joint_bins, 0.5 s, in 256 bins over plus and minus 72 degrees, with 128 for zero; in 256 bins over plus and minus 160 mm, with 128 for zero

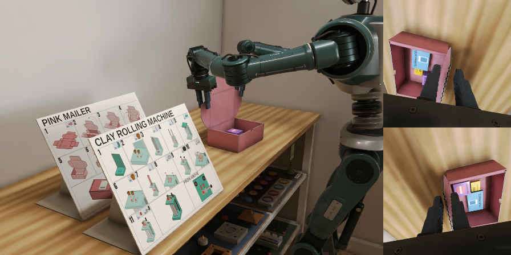R joints 64 35 -60 86 75 -93 -38, 521 -157 182, 1 20 -98, -99 13 1, 14. L joints 74 24 -73 67 84 -89 -56, 558 111 179, -6 -20 -98, 99 -13 -4, 23. Torso joints 468. Base. Camera -145 1510 570, 46 -84 -30, -88 -48 2

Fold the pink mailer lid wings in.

128 128 128 128 128 128 128 0 128 128 128 128 128 128 128 0 128 128 128 128
